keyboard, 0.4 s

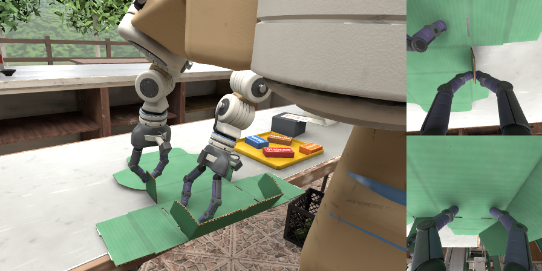R -7 364 557, -36 90 -25, 56 -1 -83, 60, tips 0 -38 146, 0 38 147. L -121 324 625, -11 98 15, -83 -2 -55, 0, tips 0 8 146, 0 -8 146. Base. Camera 1183, 1 32 95, 100 -4 0

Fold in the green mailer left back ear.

R> z3 thumb 0 0 1 L> d11 r9 s15 i9 j4
